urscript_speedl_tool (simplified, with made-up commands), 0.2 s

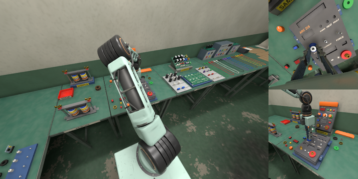R 4 590 613, -1 100 0, 100 1 4, 23. Base. Camera 682, 0 72 69, 100 0 0

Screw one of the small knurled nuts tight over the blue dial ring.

speedl(in_tool([0.000, 0.000, 0.003, -0.02, -0.04, -0.65]), a=5)
rq_move(191)
set_base([0.000, 0.000, 0.00])
